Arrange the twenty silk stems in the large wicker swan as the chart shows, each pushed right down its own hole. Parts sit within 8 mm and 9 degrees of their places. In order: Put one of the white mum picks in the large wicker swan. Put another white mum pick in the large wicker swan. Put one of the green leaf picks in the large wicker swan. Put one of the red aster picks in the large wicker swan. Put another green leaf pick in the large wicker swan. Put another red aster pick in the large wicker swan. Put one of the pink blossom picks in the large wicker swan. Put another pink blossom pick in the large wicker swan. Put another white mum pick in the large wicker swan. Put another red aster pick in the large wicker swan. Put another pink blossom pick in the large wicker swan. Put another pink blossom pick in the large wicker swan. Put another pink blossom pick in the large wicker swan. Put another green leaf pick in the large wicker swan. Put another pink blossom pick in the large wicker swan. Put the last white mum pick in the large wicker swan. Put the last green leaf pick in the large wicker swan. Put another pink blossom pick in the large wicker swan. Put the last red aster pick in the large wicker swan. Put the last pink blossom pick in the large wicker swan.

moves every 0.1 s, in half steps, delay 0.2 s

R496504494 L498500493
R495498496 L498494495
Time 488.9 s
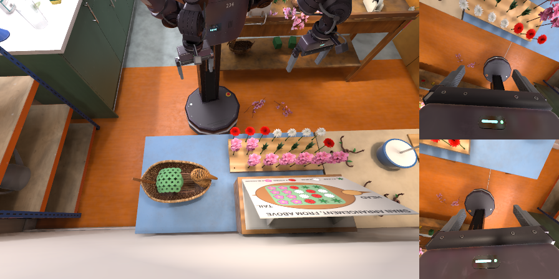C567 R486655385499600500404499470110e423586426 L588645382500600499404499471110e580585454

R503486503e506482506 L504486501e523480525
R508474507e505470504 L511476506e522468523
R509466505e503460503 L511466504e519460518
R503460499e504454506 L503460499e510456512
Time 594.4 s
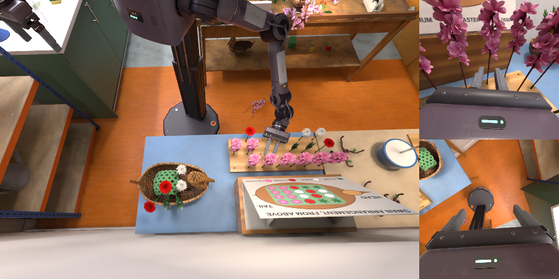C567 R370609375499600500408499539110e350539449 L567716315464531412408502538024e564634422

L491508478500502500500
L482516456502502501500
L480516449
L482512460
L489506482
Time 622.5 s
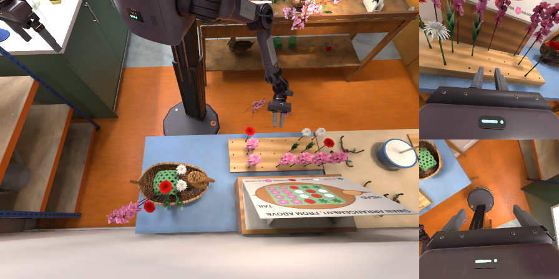C567 R370609375499600500408499539110e351539449 L590727358490530405401484505024e552639444

L596486487512492483500
L574484488509494486500
L549488492505496491500
L525492496502496494500
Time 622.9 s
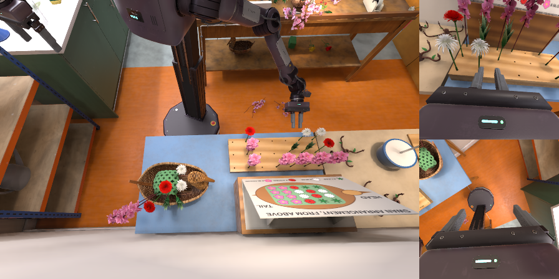C567 R370609375499600500408499539110e350539449 L613725355499539408400497499024e558638435

hold
hold
hold
hold
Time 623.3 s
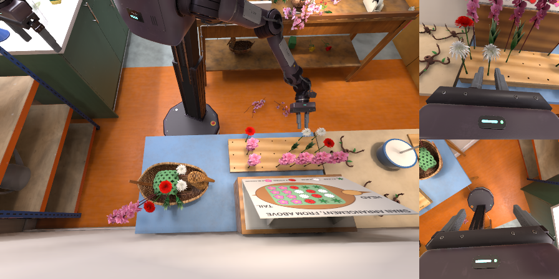C567 R370609375499600500408499539110e350539449 L617723354502541409400500497024e559638432

hold
L497498503
L495498502
L497498503
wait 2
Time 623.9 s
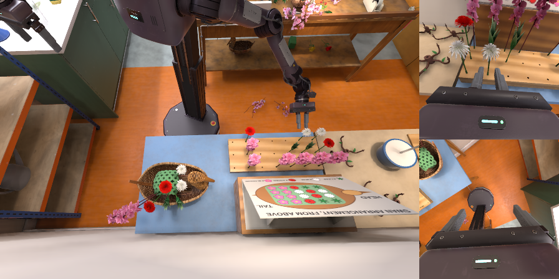C567 R370609375499600500408499539110e350539449 L617723354503541409400500497024e559637433

hold
L500508477
L500516451500502500500
L500518445
L500514458
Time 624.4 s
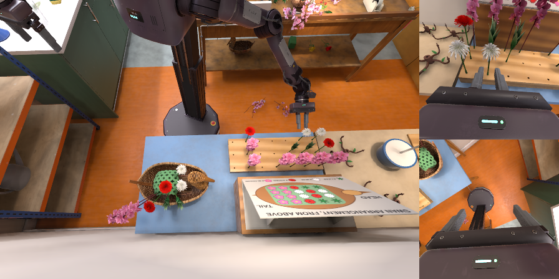C567 R370609376499600500408499539110e350539449 L617724353503541409400500497024e559639431

L499508478
hold
hold
L498496506500500500476
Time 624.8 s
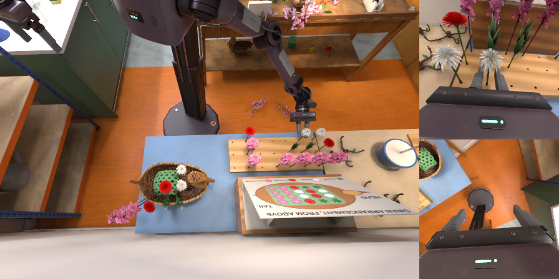C567 R370609375499600500408499539110e350539449 L617728343502541409400500498024e558643422

hold
hold
hold
hold
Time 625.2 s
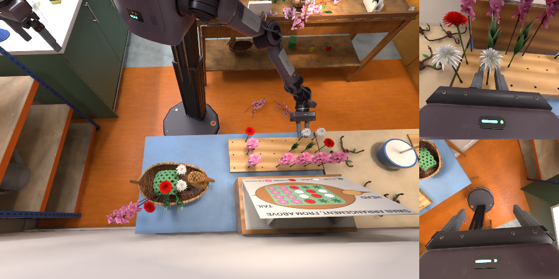C567 R370609376499600500408499539110e350539449 L617728343502541409400500498024e558643422

hold
L497496503
L497484503
L497466501
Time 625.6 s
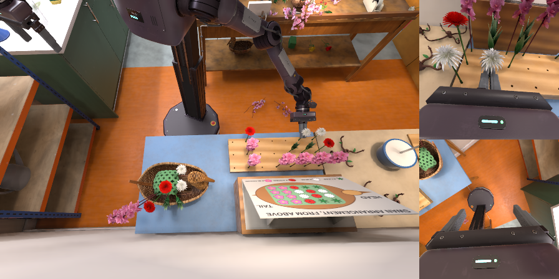C567 R370609375499600500408499539110e350539449 L617728343502541409400500498002e558643422

L497450503e521456526
L497446503
L497464503
hold
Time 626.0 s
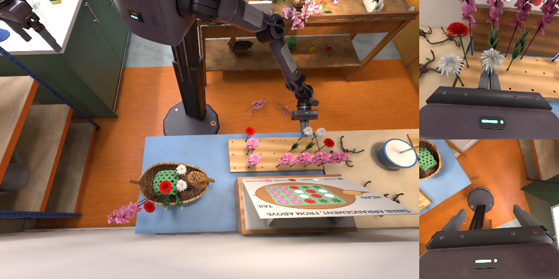C567 R370609375499600500408499539110e350539449 L617722343502541409400500498002e561637427

L500496500
hold
hold
hold
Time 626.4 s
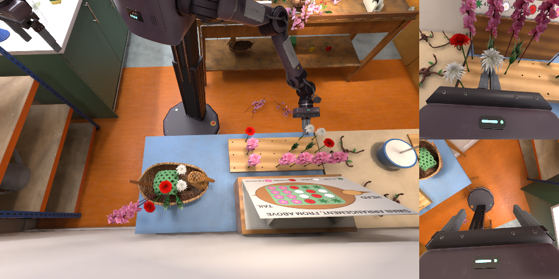C567 R370609375499600500408499539110e350539449 L617717343502541409400500498002e563633429

L501496504
L501494504
hold
hold
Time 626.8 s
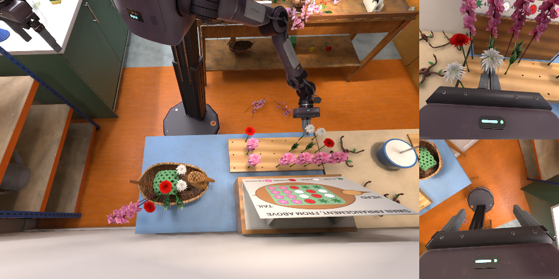C567 R370609375499600500408499539110e350539449 L617717343502541409400500498002e563633429

hold
L474496519490500503500
L448492535481502506500
L424490548475502506500
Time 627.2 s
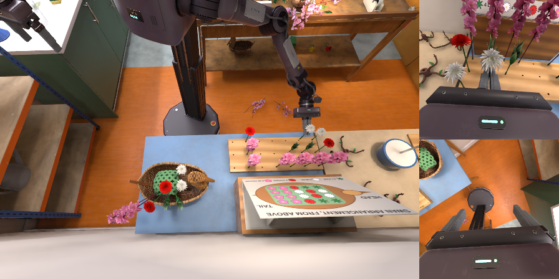C567 R370609375499600500408499539110e350539449 L617717343502540408400500498002e563633429

L409488549470504507500
L400490544471504509500
L397494534474506508500
L396498525478506507500
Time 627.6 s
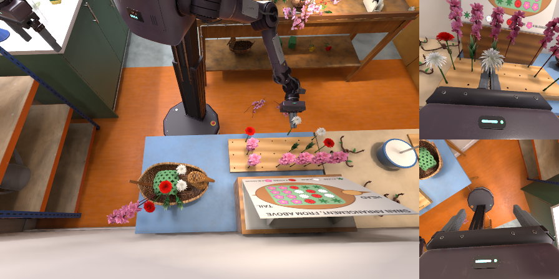C567 R370609376499600500408499539110e350539449 L600715353498522402400495500002e556636441

L394500520480504508500
L394500514482504509500
L391500509487506508500
L391500503489508507500e481508512
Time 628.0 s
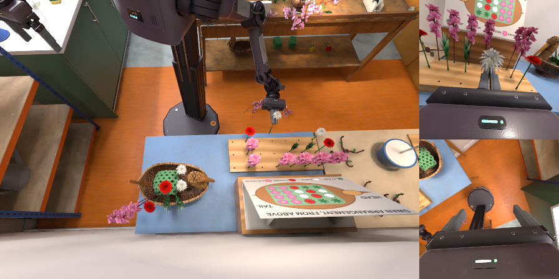C567 R370609375499600500408499539110e350539449 L577715358495506400401489505002e546641451

L393500497492508506500
L393500491494508504500
L393500484495508502500
L395498479499508502500
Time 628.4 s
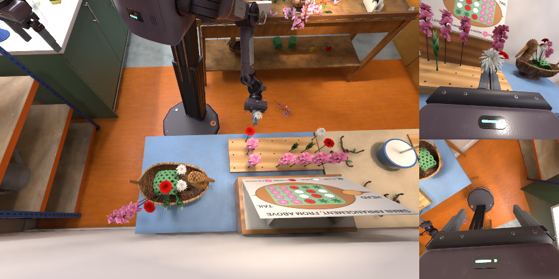C567 R370609375499600500408499539110e350539449 L553715357489498401402485511002e540643455

L397496473502510501500
L399494467504510501500
L401492462506510500500
L402488460509510499500
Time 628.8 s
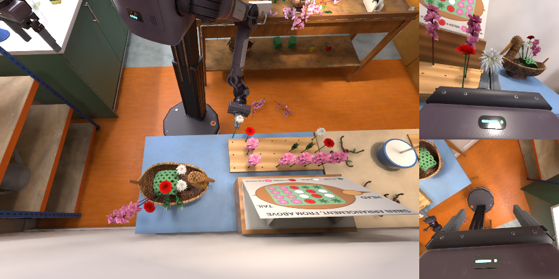C567 R370609375499600500408499539110e351539449 L530715352483498401403484517002e540644454

L405484457509510499500
L409480452511510498500
L410478450513510498500e524506462
L412474448516508497500
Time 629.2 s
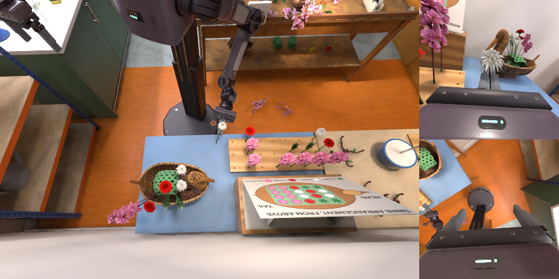C567 R370609375499600500408499539110e350539449 L508712342476504403404483522002e543645450

L417470446517506495500
L420468445517506493500
L420468445520504492500
L422466443520500490500
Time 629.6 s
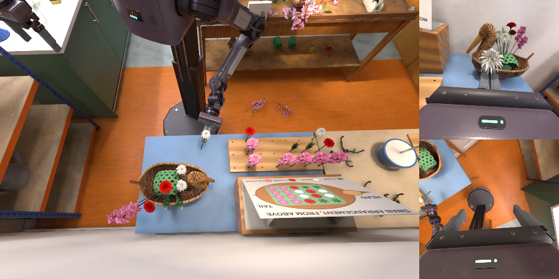C567 R370609375499600500408499539110e350539449 L489707329472516406405483526002e546647442

L424464444521498488500
L427466443524494485500
L429468442523490483500
L430468440522488480500e408568428
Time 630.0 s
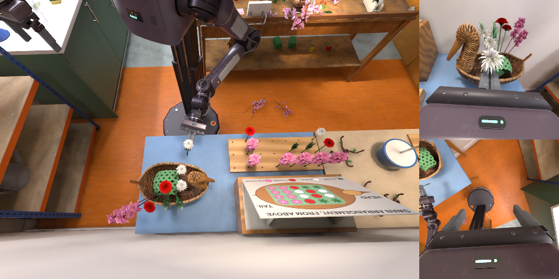C567 R370609375499600500408499539110e350539449 L472700316474533409403487523002e542656434

L432470438520486479500
L434472435519484477500
L436474433517484476500
L440474435513484475500
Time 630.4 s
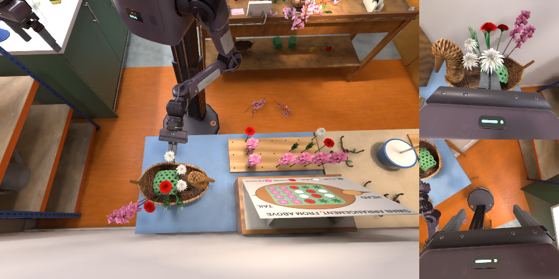C567 R370609375499600500408499539110e350539449 L457693302489550414401499512002e523670419

L447476439509484475500
L462478451505486480500
L476484466503490486500
L491492484
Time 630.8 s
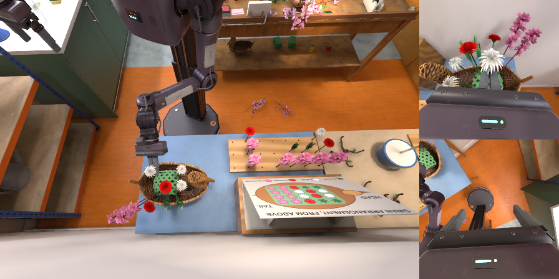C567 R369610375499600500408499539110e350539449 L444688287509557418401516501002e495673395

L501496498
hold
L504498501
hold
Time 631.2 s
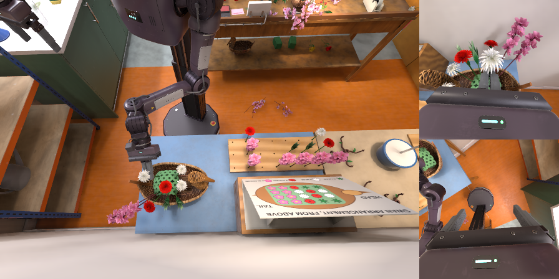C567 R370609376500600500408499539110e350539450 L441687284514557419402521498002e486670388

L502498501500498500500
L503506491
L507518473
L510524465
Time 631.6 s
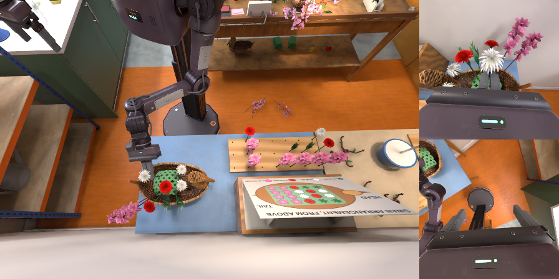C567 R370609375500600500408500539110e350539450 L442687284514557419402521497002e486670388

L510522470
L509520480
L507518492
L508522503
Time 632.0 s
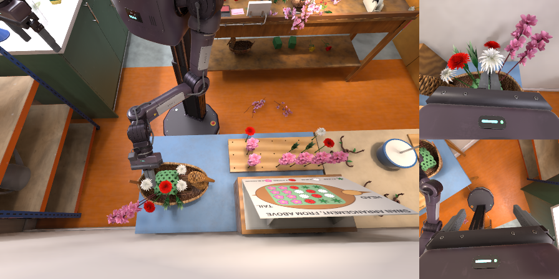C567 R370609375500600500408499539110e350539450 L443692277515557420402521497002e486669386

L508530507
L510534508
L512540508
L509528503
